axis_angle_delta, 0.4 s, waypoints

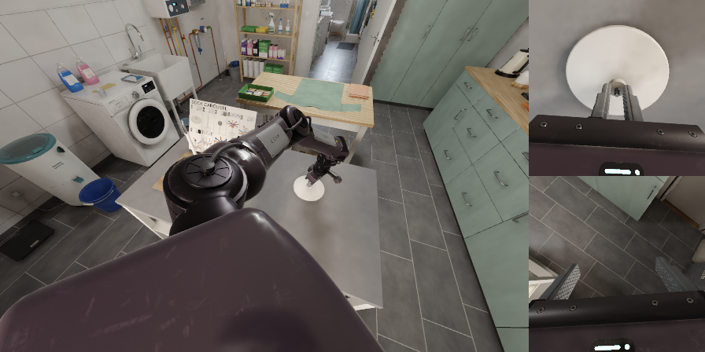R 431 -466 1224, 51 -23 -83, -12 -97 20, 110. L 533 466 902, -5 17 -98, -96 -27 0, 18. Base. Head 65 50. Camera 88 69 1615, 27 58 -77, 90 -43 0

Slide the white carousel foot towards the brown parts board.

right position: 0.0 0.0 0.0
left position: 0.0 0.1 0.0; rotation: 0.85 0.06 0.53 0.1; gripper: 0.0
base: 0.0 0.0 0.0
head: -0.1 0.0
